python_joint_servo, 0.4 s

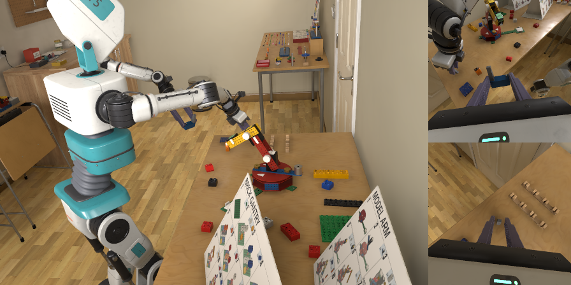R joints 88 14 -114 57 -109 53 69, 703 -151 833, 49 -10 -86, -20 -98 0, 29. L joints 93 41 -106 101 128 -38 129, 461 -5 950, 0 -74 -67, -100 -1 2, 53. Torso joints 363. Base. Camera -475 -1376 1607, 56 72 -42, 75 -65 -10
right.servo_j([1.528, 0.238, -1.995, 1.002, -1.895, 0.926, 1.207])
right.gripper.move(0.029)
left.servo_j([1.627, 0.708, -1.851, 1.756, 2.226, -0.669, 2.245])
left.gripper.move(0.053)
torso.move(0.363)
base.move(0.000, 0.000, 0.000)

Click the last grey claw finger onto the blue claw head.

right.servo_j([1.529, 0.239, -1.994, 1.004, -1.895, 0.928, 1.207])
right.gripper.move(0.017)
left.gripper.move(0.048)
